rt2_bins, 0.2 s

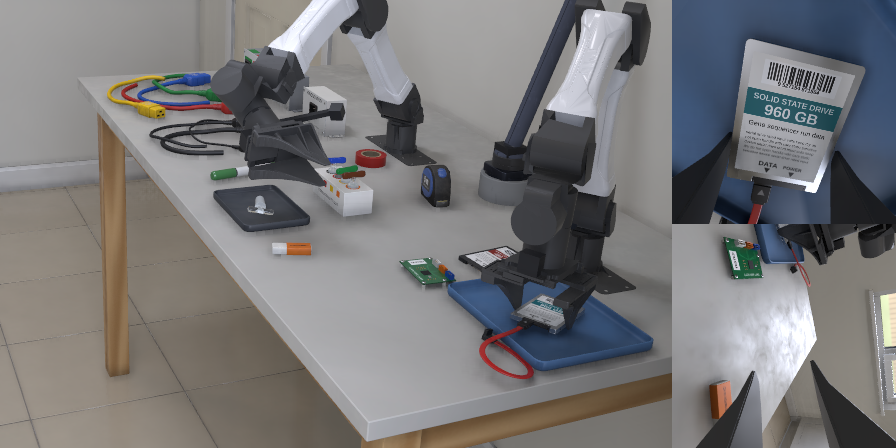R 419 79 118, -10 93 -35, 3 36 93, 40. L 239 447 19, 5 2 -100, -49 87 -1, 75. Camera 1059 1422 641, -41 -83 -38, -90 42 6

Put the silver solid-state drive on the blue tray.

0 128 128 128 128 128 128 119 127 127 132 127 130 128 0
